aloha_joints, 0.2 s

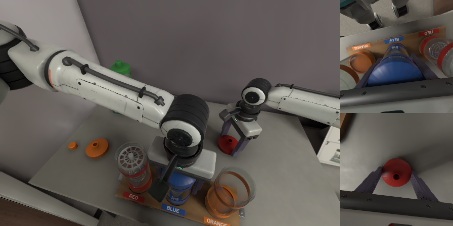R joints 79 43 -91 95 81 -82 -53, 481 -216 16, 0 0 -100, 96 26 0, 81. L joints 101 10 -101 118 95 -78 -89, 292 -11 98, 0 0 -100, 27 96 0, 81. Torso joints 392. Base. Head 3 45. Camera 149 5 514, 70 4 -71, 5 -100 0
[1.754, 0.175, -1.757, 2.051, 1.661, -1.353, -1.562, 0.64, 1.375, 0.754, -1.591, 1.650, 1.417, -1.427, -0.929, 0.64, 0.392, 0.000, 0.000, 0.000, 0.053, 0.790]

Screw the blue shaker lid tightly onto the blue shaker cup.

[1.716, 0.175, -1.784, 2.052, 1.611, -1.338, -2.042, 0.55, 1.375, 0.752, -1.591, 1.642, 1.421, -1.428, -0.935, 0.55, 0.391, 0.000, 0.000, 0.000, 0.053, 0.790]
